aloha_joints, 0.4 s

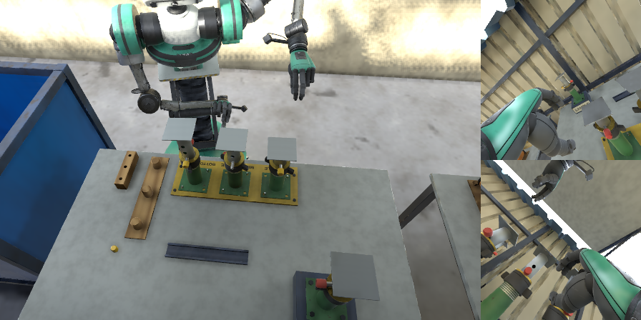R joints 33 0 -90 86 -97 -96 77, 399 123 192, 97 -24 -9, 13 18 98, 40, tips 15 20 124, 23 75 125, 7 74 126, -10 41 66, -21 39 60. L joints 49 122 -34 130 79 -20 39, 489 366 392, 48 -5 -88, -87 9 -48, 66, tips 15 -6 124, 24 -87 125, 6 -88 125, -10 -40 66, -21 -39 60. Torso joints 210. Base. Camera 1219 67 1074, -58 8 -81, 16 99 -1
[0.858, 2.123, -0.601, 2.265, 1.379, -0.354, 0.684, 0.69, 0.015, -0.006, 0.124, 0.024, -0.087, 0.125, 0.006, -0.088, 0.125, -0.010, -0.040, 0.066, -0.021, -0.039, 0.060, 0.577, -0.008, -1.573, 1.501, -1.698, -1.668, 1.343, 0.42, 0.015, 0.020, 0.124, 0.023, 0.075, 0.125, 0.007, 0.074, 0.126, -0.010, 0.041, 0.066, -0.021, 0.039, 0.060, 0.210, 0.000, 0.000, 0.000]

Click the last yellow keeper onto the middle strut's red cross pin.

[0.858, 2.123, -0.600, 2.266, 1.378, -0.356, 0.685, 0.69, 0.015, -0.006, 0.124, 0.024, -0.087, 0.125, 0.006, -0.088, 0.125, -0.010, -0.040, 0.067, -0.021, -0.039, 0.059, 0.503, 0.437, -1.522, 2.032, -1.539, -1.526, 1.185, 0.42, 0.015, 0.019, 0.125, 0.023, 0.075, 0.125, 0.007, 0.074, 0.125, -0.010, 0.041, 0.065, -0.021, 0.039, 0.059, 0.210, 0.000, 0.000, 0.000]
